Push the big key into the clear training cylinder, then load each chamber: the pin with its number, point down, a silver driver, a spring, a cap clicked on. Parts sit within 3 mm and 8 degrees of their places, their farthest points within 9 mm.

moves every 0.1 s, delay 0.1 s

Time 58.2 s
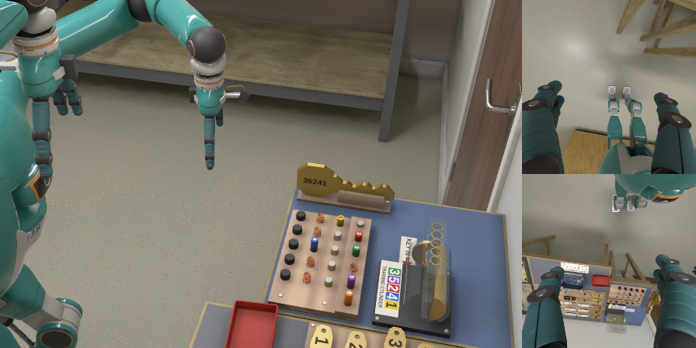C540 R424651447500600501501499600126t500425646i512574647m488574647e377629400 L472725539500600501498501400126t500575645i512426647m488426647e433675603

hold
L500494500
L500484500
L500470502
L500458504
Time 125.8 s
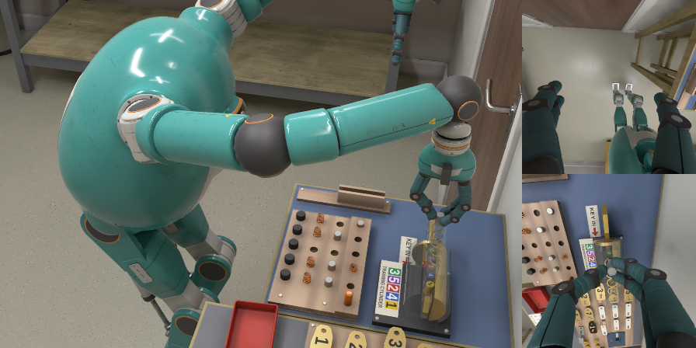C540 R574704460504600499596496474003t500490645i512510646m488511646e499658449 L576693589500600501478501403126t500575645i512426647m488426647e540659651

R500505500
R500505500
R500505500
R500506500
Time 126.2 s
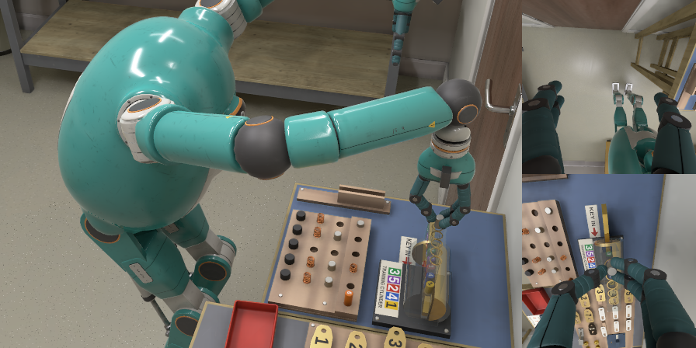C540 R574706460504600499596496474003t500490645i512510646m488511646e499659448 L576693589500600501478501403126t500575645i512426647m488426647e540659651

hold
R500502501
hold
R500500500
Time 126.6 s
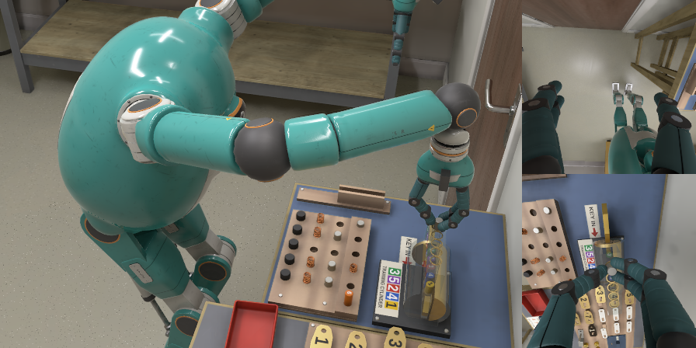C540 R574707460504600499596496474003t500490645i512510646m488511646e499659448 L576693589500600501478501403126t500575645i512426647m488426647e540659651

hold
Rt500503499i500498499m500497499
Rt500501500i500500501m500499500
Rt500498500i500502500m500502500
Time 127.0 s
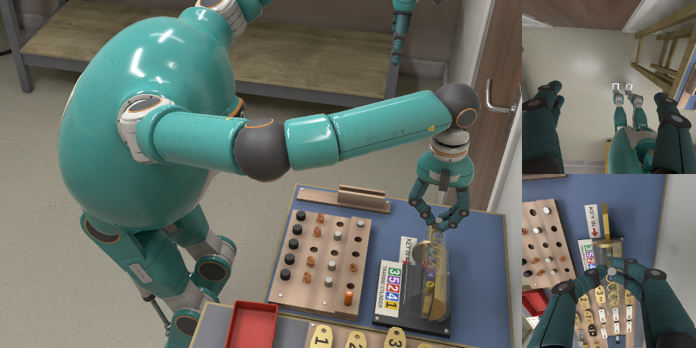C540 R574707460504600499596496474004t500490645i512510646m488511647e499659448 L576693589500600501478501403126t500575645i512426647m488426647e540659651

Rt500497500i500503500m500503500
Rt500496500i500504500m500504500
Ri500503500
Rt500497500m500502500
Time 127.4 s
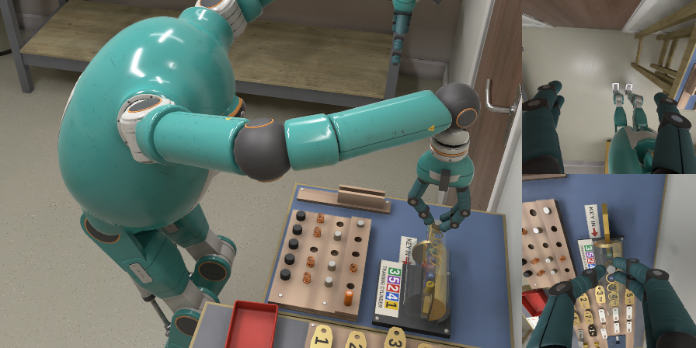C540 R574707460504600499596496474011t500486646i512514647m488515647e499659448 L576693589500600501478501403126t500575645i512426647m488426647e540659651

hold
Rt500498500i500501500
hold
R498497501
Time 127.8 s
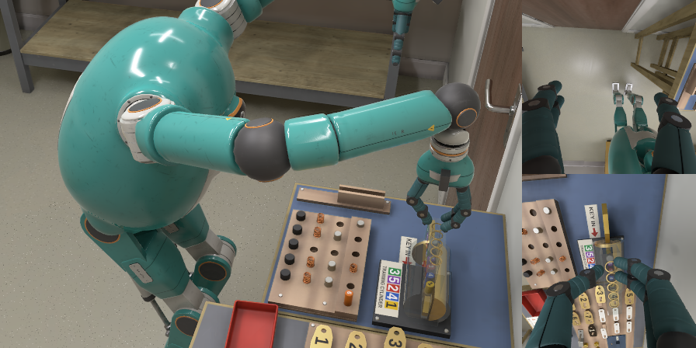C540 R574707460504600499596496474015t500484646i512515647m488515647e499659448 L576693589500600501478501403126t500575645i512426647m488426647e540659651

R495492503
R491489506500496500500
R486491508500489501500
R483495510500483501500
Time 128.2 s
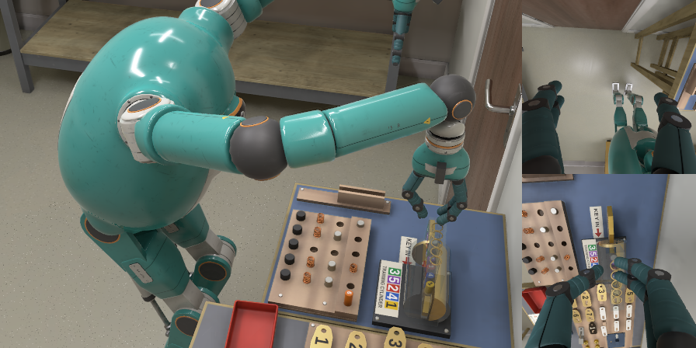C540 R571703462504600499598496481015t500483646i512515647m488515647e497657447 L576693589500600501478501403126t500575645i512426647m488426647e540659651

R482498510500481501500
R482500510499481501500
R482502511499481501500e488497493
R482503511500481501500
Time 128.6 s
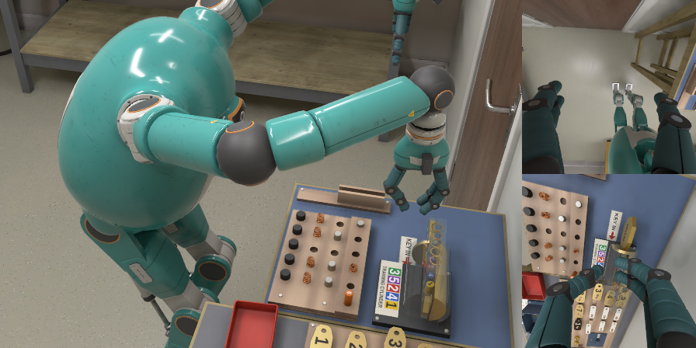C540 R563703467503600499600497509015t500483646i512515647m488515647e492657443 L576693589500600501478501403126t500575645i512426647m488426647e540659651

R482504510500481501500
R483505510500481501500
R483507510500481501500
R483508510500481501500
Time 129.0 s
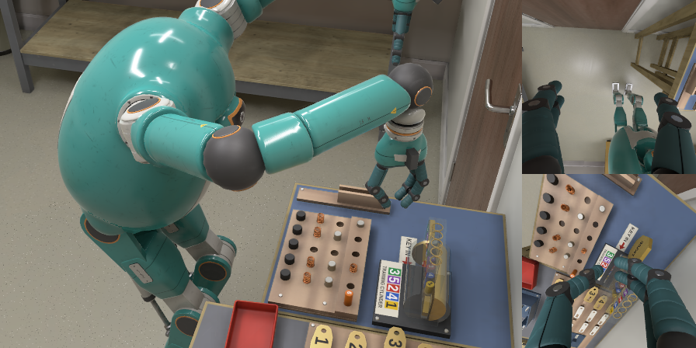C540 R555705471503600500593498537015t500483646i512515647m488515647e487658440 L576693589500600501478501403126t500575645i512426647m488426647e540659651

R483509510500481501500
R484510509499481501500
R485510509499481501500
R485512509500481501500e494501496
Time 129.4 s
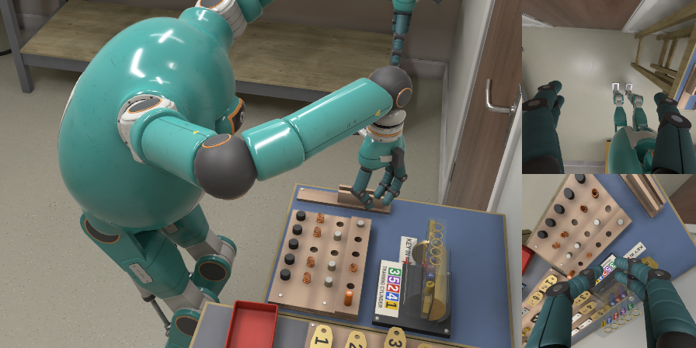C540 R548710476502600499576499565015t500483646i512515647m488515647e485659437 L576693589500600501478501403126t500575645i512426647m488426647e540659651

R486513508500481501500
R486513508500481501500
R487515508500481501500
R488515507500482501500
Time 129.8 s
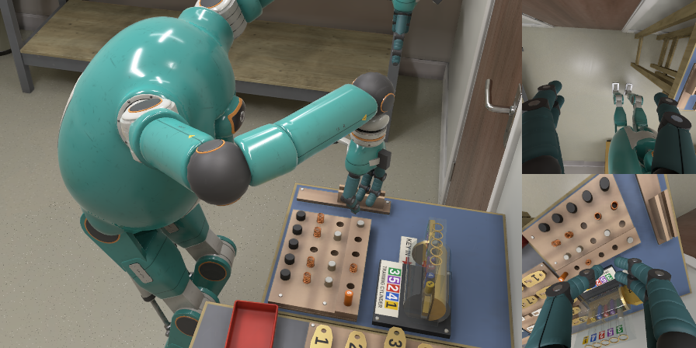C540 R543715479501600499558500581015t500483646i512515647m488515647e482661435 L576693589500600501478501403126t500575645i512426647m488426647e540659651

R489516507500482501500
R490517506499481501500
R491519505499481501500
R493520505500482501500
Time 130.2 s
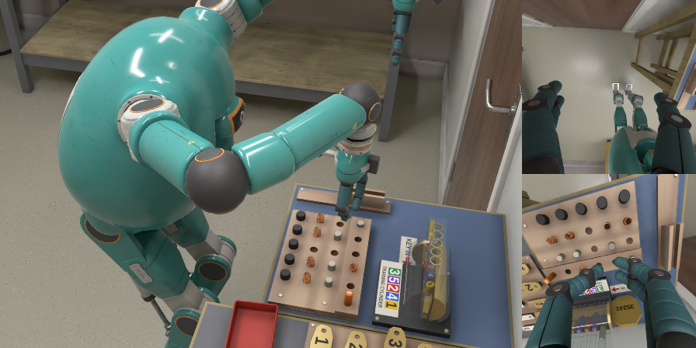C540 R538724482500600498530502595015t500483646i512515647m488515647e482663434 L576693589500600501478501403126t500575645i512426647m488426647e540659651

R494521504500485501500e500504498
R496522502500489500500
R497523502
R498520501
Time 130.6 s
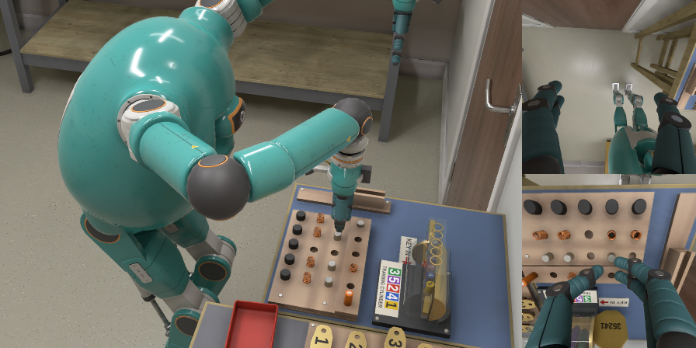C540 R536732483500600498518502598015t500483646i512515647m488515647e482666433 L576693589500600501478501403126t500575645i512426647m488426647e540658651

R499511501
R500503500
hold
hold
hold
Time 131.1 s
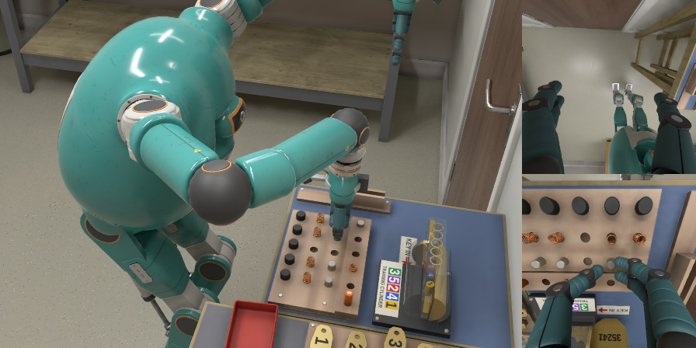C540 R536735483500600498518502598015t500483646i512515647m488515647e483667433 L576693589500600501478501403126t500575645i512426647m488426647e540658651

R500505500
R500510500t500501500i500499500m500499500
R500511500t500504499i500497499m500497499
R500509500t500504500i500497500m500496500
R500506500t500505500i500495500m500495500
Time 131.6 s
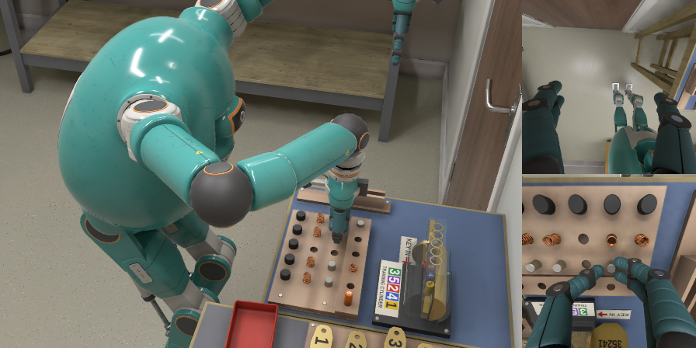C540 R536739483500600498518502598012t500485645i512514646m488514646e483669433 L576693589500600501478501403126t500575645i512426647m488426647e540658651

R500504500t500504500m500496500
R500502500t500505500i500495500m500495500
Rt500501500i500499500m500499500
Rt500504498i500497499m500497499
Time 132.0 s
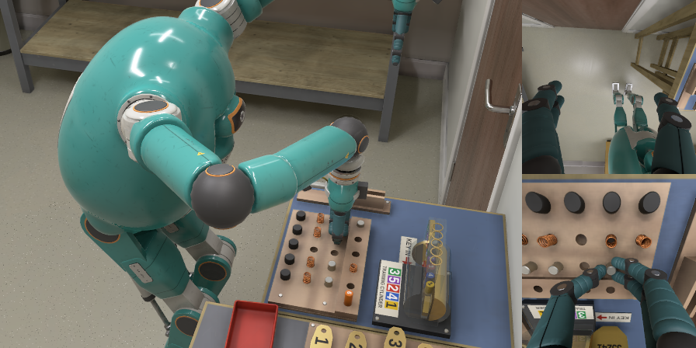C540 R536740483500600498518502598005t500489646i512511647m488510647e484669433 L576693589500600501478501403126t500575645i512426647m488426647e540658651

R500501499t500507496i500495497m500495497
R500495499
R500488499t500507497i500494498m500495498
R502477498
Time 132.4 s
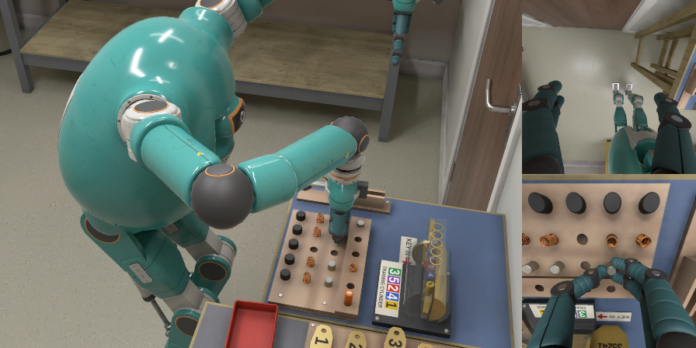C540 R536738483500600498518502598003t500490645i512511646m488509646e483668433 L576693589500600501478501403126t500575645i512426647m488426647e540659651

R505468496t500506498
R511460491e497486504
R517456487501500500500e499484506
R524455483502500500500
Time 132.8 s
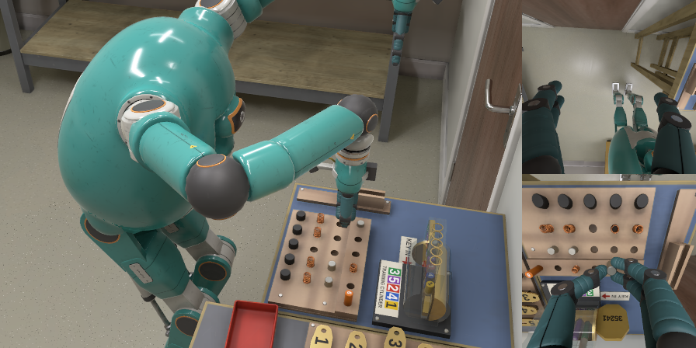C540 R540722479500600499518501598003t500490645i512511646m488509646e482663434 L576693589500600501478501403126t500575645i512426647m488426647e540659651

R528459479
R532466476501500500500
R536469473501500500500
R538474471501500500500
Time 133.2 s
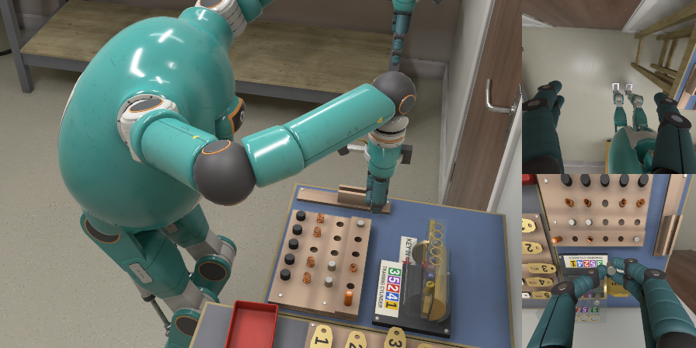C540 R554706469500600502518498598003t500490645i512511646m488509646e487660438 L576693589500600501478501403126t500575645i512426647m488426647e540659651

R540480470501500499500
R539488470e526498520
R536496473e525500521
R527505480500500499500
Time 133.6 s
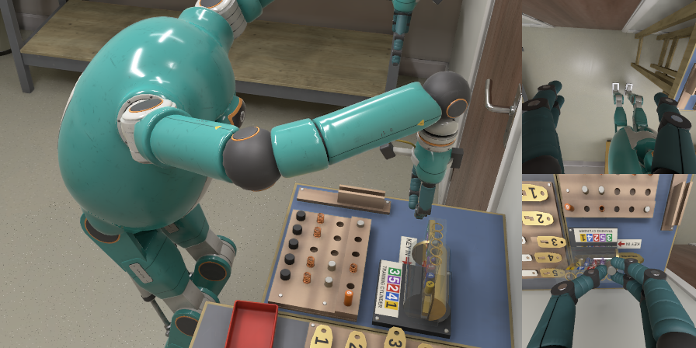C540 R571700456500600504517496598003t500490645i512511646m488509646e498660446 L576693589500600501478501403126t500575645i512426647m488426647e540659651

R516513487
R507511494
R503506498
hold
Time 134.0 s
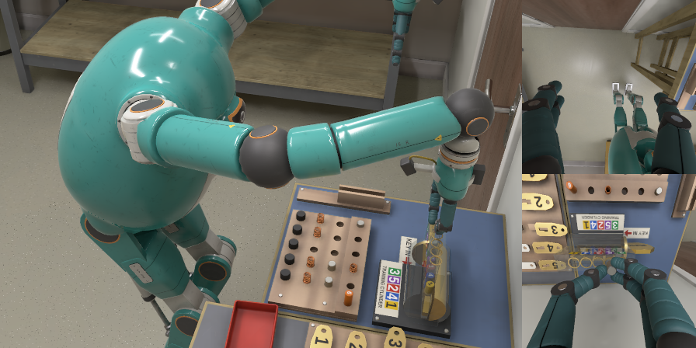C540 R574704453501600504517496598003t500490645i512511646m488509646e501663448 L576693589500600501478501403126t500575645i512426647m488426647e540659651

hold
hold
hold
R499501500
R499503500
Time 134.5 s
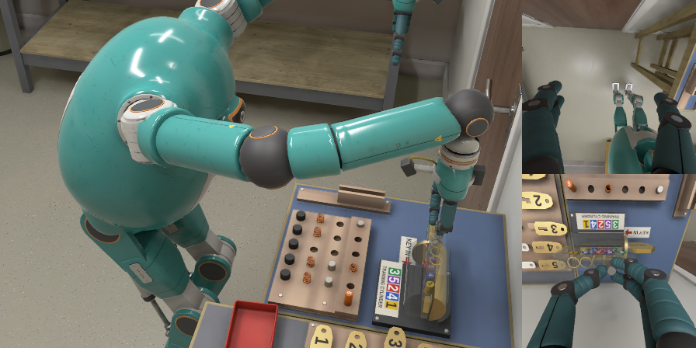C540 R574704453501600504517496598003t500490645i512511646m488509646e501663448 L576693589500600501478501403126t500575645i512426647m488426647e540659651

R499505500
R500505500
R500505500
R500505500
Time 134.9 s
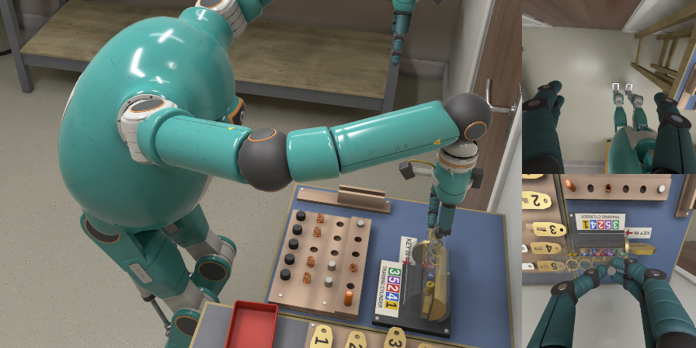C540 R574706453501600504517496598003t500490645i512511646m488509646e501664447 L576693589500600501478501403126t500575645i512426647m488426647e540659651

R500504500
hold
hold
hold
Rt500503499i500497499m500498500
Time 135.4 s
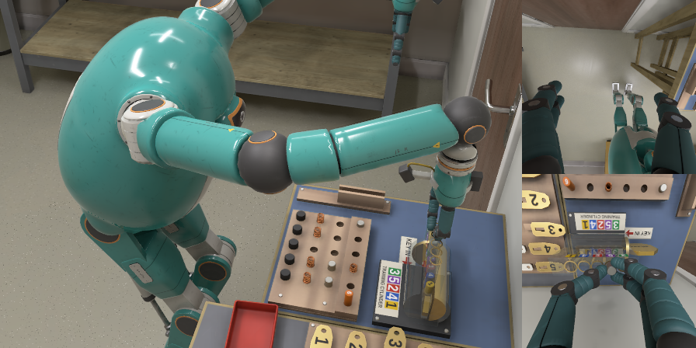C540 R574707453501600504517496598003t500490645i512511646m488509646e501664447 L576693589500600501478501403126t500575645i512426647m488426647e540659651

Rt500501500i500499500m500499500
Rt500498500i500502500m500502500
Rt500497500i500503500m500503500
Rt500496500i500504500m500504500
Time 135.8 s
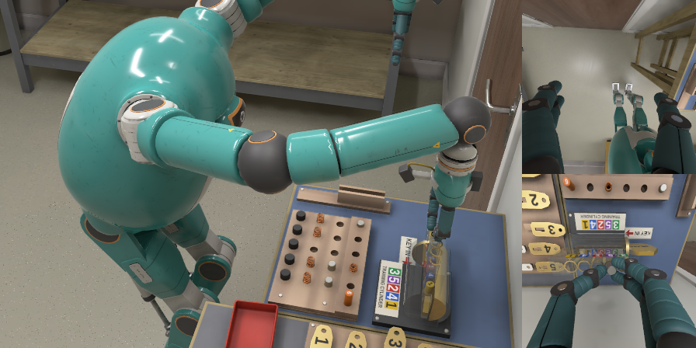C540 R574707453501600504517496598007t500488645i512512647m488511647e501664447 L576693589500600501478501403126t500575645i512426647m488426647e540659651

hold
Rm500503500
Rt500498500
hold
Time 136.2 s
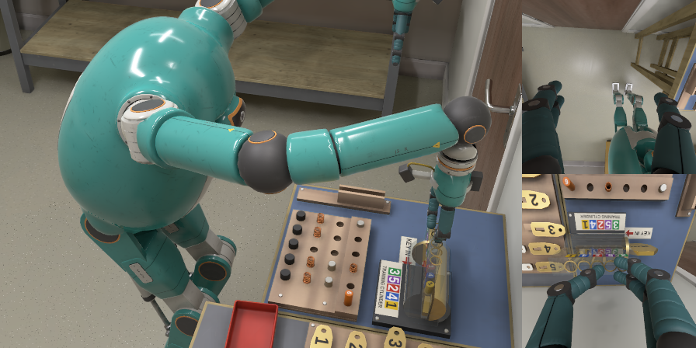C540 R574707453501600504517496598014t500484646i512515647m488515647e501664447 L576693589500600501478501403126t500575645i512426647m488426647e540659651

Rm500501500
R498497501
R495492501
R485489503
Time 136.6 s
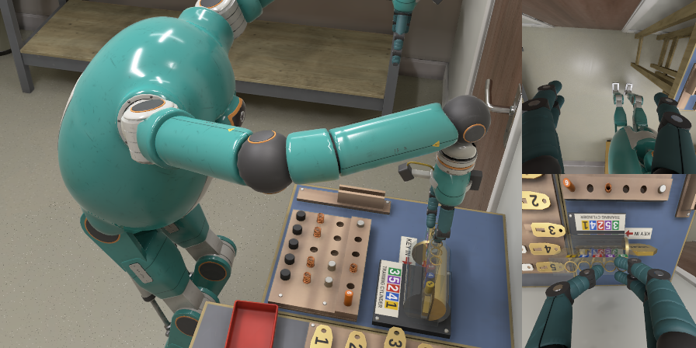C540 R573705454501600504517496598015t500484646i512515647m488515647e500663446 L576693589500600501478501403126t500575645i512426647m488426647e540659651

R470491506499499500500
R458498509498498501500e465493477
R451506510499498501500e460496475
R450515511499498501500e460501476
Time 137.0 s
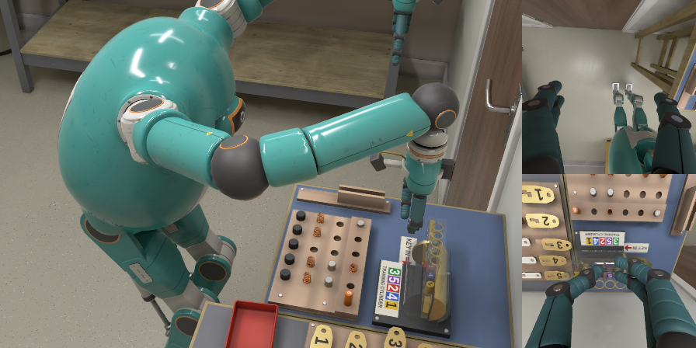C540 R557705457500600502515498599015t500484646i512515647m488515647e486661437 L576693589500600501478501403126t500575645i512426647m488426647e540659651

R452522510499497500500
R456530509499497501500
R462536508499497501500
R470540507499498501500
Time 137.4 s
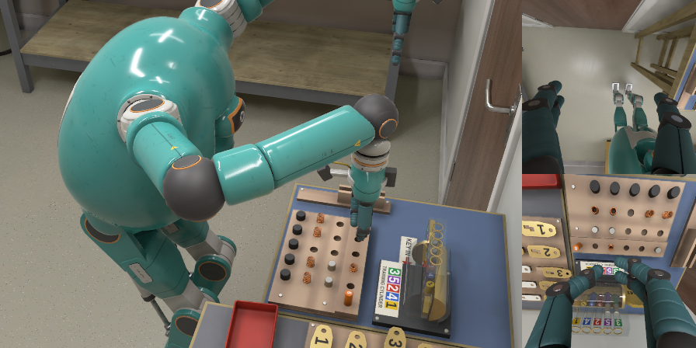C540 R538716461500600499511501599015t500484646i512515647m488515647e471664429 L576693589500600501478501403126t500575645i512426647m488426647e540659651

R478542506499498501500
R486539503
R493531502
R498520501
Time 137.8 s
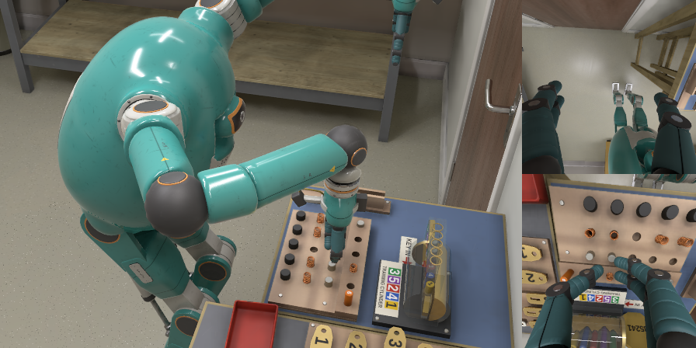C540 R531733463500600498510502600015t500484646i512515647m488515647e468669427 L576693589500600501478501403126t500575645i512426647m488426647e540659651

R500510500
hold
hold
R500500500
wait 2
R500505500
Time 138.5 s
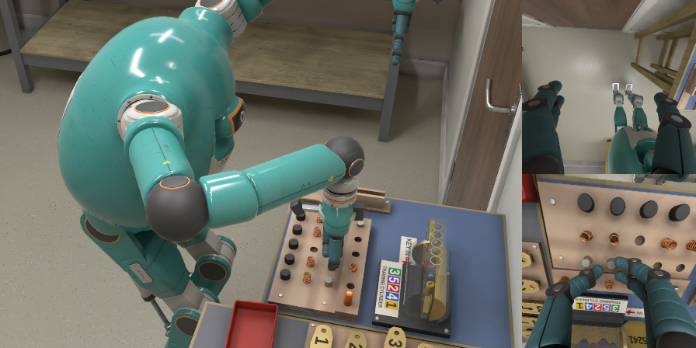C540 R531735463500600498510502600015t500484646i512515647m488515647e468669427 L576693589500600501478501403126t500575645i512426647m488426647e540659651

R500509500t500501500i500499500m500499500
R500511500500499500500t500504499i500496499m500497499e500499500
R500510500t500503500i500496500m500497500
R500506500t500505500i500494500m500495500
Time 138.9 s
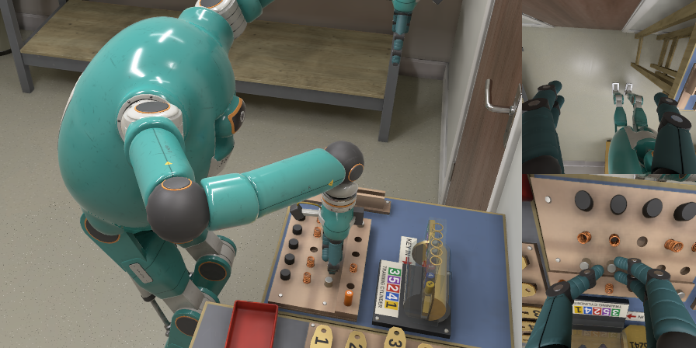C540 R531739463500600498509502600012t500485645i512514647m488514646e468670427 L576693589500600501478501403126t500575645i512426647m488426647e540659651

Rt500504500i500495500
R500502500t500505500i500495500m500495500
Rt500501499i500499499m500499499
Rt500504498i500497499m500497499
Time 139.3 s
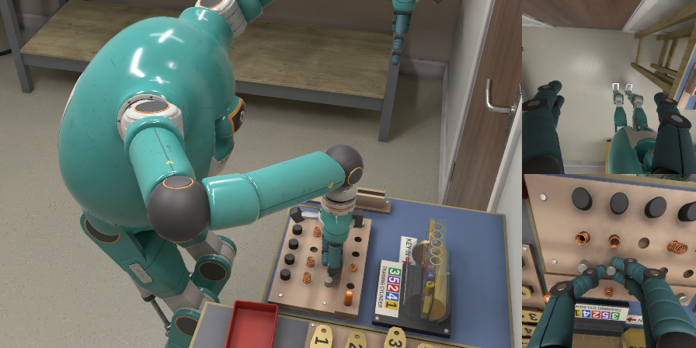C540 R531740463500600498509502600005t500488646i512510647m488511647e468670427 L576693589500600501478501403126t500575645i512426647m488426647e540659651

R500501499t500507497i500495498m500495498
R500495499t500507497
R500488499
R502479499m500494498
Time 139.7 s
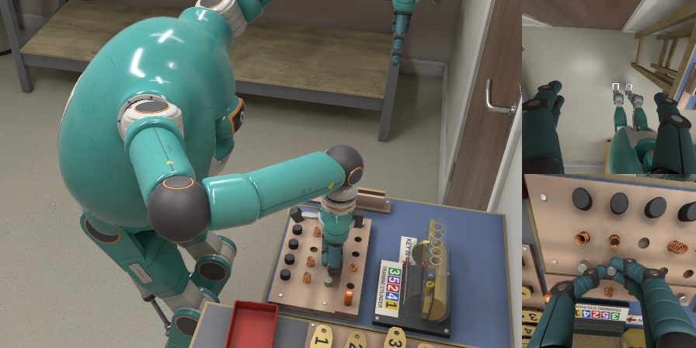C540 R531738463500600498509502600003t500490645i512509646m488511647e468669427 L576693589500600501478501403126t500575645i512426647m488426647e540659651

R505471498
R511462496501500500500
R517456494
R524455492501500500500
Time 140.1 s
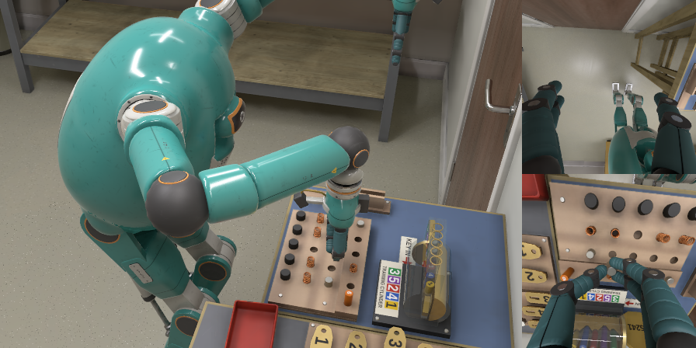C540 R536722461500600499509501600003t500490645i512509646m488511647e469666428 L576693589500600501478501403126t500575645i512426647m488426647e540659651

R530458491501500500500e521489511
R535464489502500500500e526489514
R539469487e529490517
R542474485501500500500
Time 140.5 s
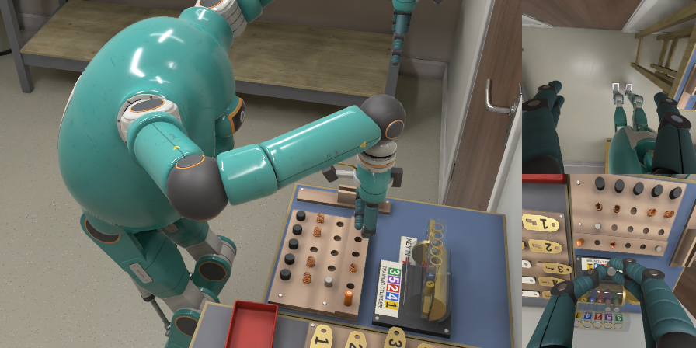C540 R548708457500600502509498600003t500490645i512509646m488511647e480662434 L576693589500600501478501403126t500575645i512426647m488426647e540659651

R544478485
R544486485501501499500
R541495486
R529506489
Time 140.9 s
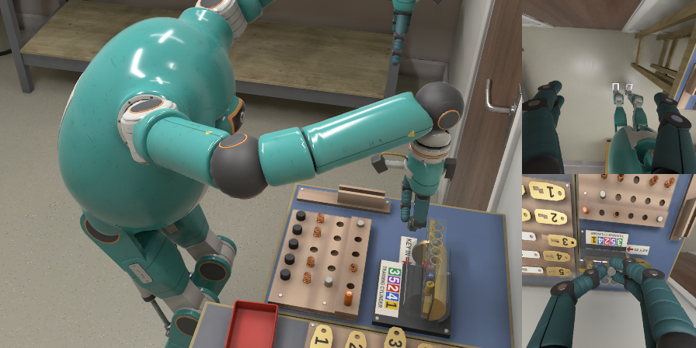C540 R566700451500600504509496599003t500490645i512509646m488511647e497661444 L576693589500600501478501403126t500575645i512426647m488426647e540659651

R517513493
R508511496
R503505499
R500502500
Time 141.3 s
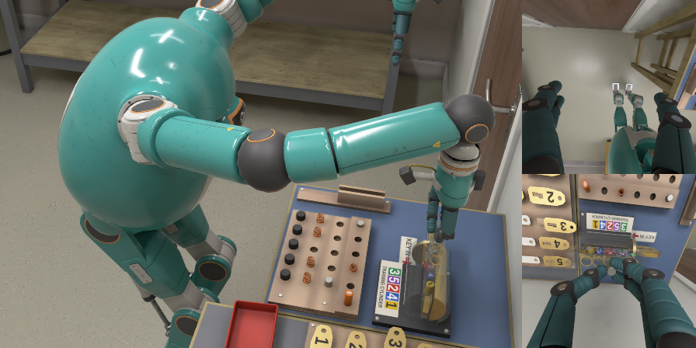C540 R573703448500600504509496599003t500490645i512509646m488511647e500664447 L576693589500600501478501403126t500575645i512426647m488426647e540659651

hold
hold
hold
R500501500m500493497
R500503500
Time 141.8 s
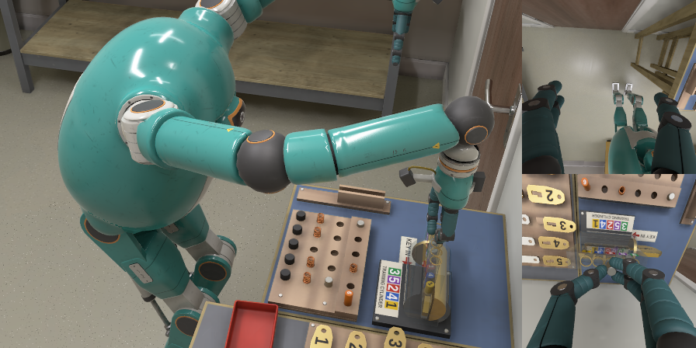C540 R573704449500600504509496600003t500490645i512509646m488511647e500664446 L576693589500600501478501403126t500575645i512426647m488426647e540659651

R499505499
R499505499
R500505500
R501505501
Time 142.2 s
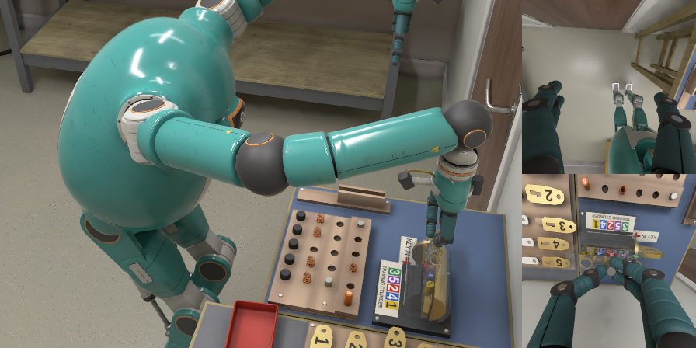C540 R572706448500600504509496599003t500489645i512508646m488510646e500665446 L576693589500600501478501403126t500575645i512426647m488426647e540659651

R500504501
R500502500
hold
hold
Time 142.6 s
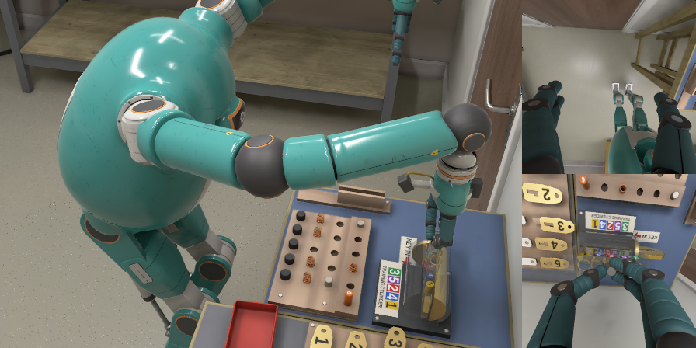C540 R572707448500600504509496599003t500489645i512508646m488510646e500665445 L576693589500600501478501403126t500575645i512426647m488426647e540659651

hold
Rt500503499i500498499m500497499
Rt500499500i500499500m500499500
Rt500498500i500502500m500502500
Rt500497500i500503500m500503500
